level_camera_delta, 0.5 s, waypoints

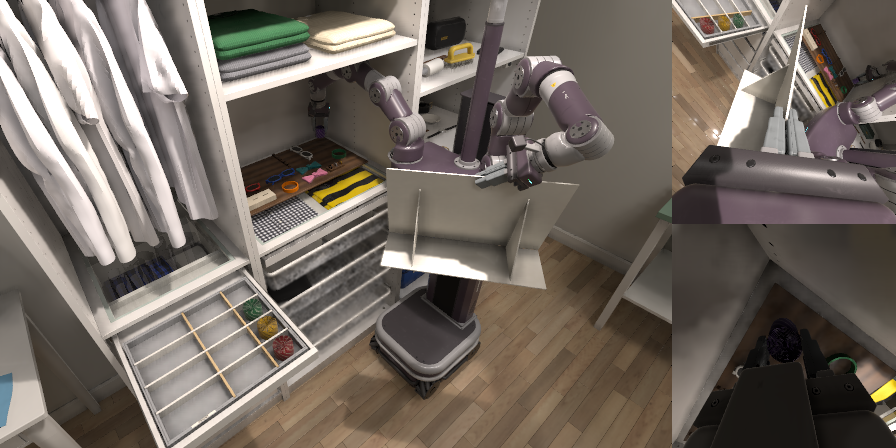R -104 807 1727, -1 99 13, 99 2 -11, 46. L 321 497 763, -63 65 42, 18 -40 90, 7. Base. Camera 959, -2 63 78, 100 4 0

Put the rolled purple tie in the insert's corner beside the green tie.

R506484494500500500496 L500499500500500500493 B500500500
